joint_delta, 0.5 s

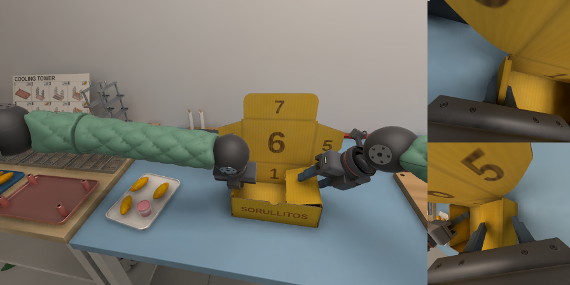R joints 81 59 -96 107 90 -41 34, 795 -224 875, 32 54 -78, 28 -84 -47, 56. L joints 81 26 -98 104 50 -78 89, 796 -22 826, 47 4 -88, 7 -100 0, 9. Torso joints 645. Camera 304 -144 1310, 78 30 -55, 30 -95 -9

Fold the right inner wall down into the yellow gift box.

R564411420528181282823496 L493497491497470504515498 T499
